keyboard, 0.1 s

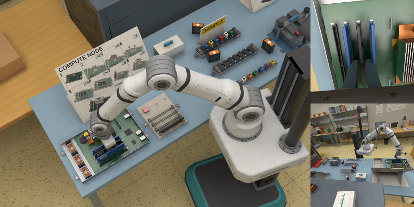R -301 1513 749, 0 100 0, -55 0 84, 14. Base. Camera 1558, -5 84 54, 100 6 0

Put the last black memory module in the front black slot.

> d4 r9 w2
